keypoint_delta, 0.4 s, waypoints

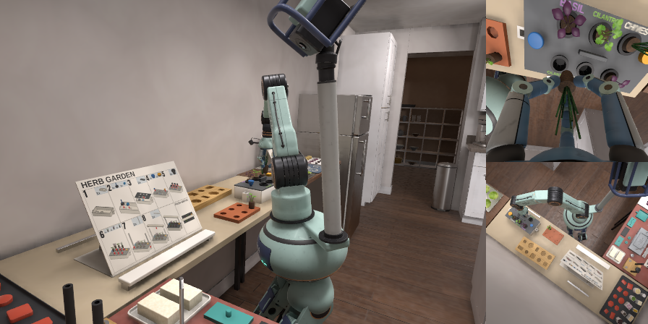R 133 334 1631, -1 100 0, 74 1 67, 25, tips 0 -21 146, 17 10 146, -17 10 147. Base. Camera 517, 1 19 98, 100 -3 0

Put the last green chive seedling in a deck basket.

R529533541510501515492500491t500504499i495497498m505497497 B500500500
